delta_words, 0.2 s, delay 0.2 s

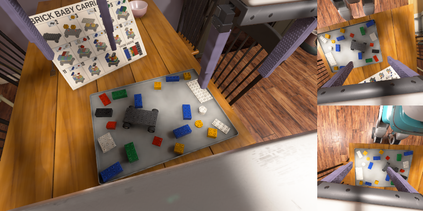R 156 212 212, 0 100 0, -98 0 -22, 128. L -174 203 288, 0 100 0, -97 0 -24, 128. Base. Head -14 57. Camera 1291, 0 84 55, 100 0 0

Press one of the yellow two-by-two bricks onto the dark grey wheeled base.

R right 32 down 4 away 16 tipaway 2 cw 14 tipleft 1 L right 0 B500500500
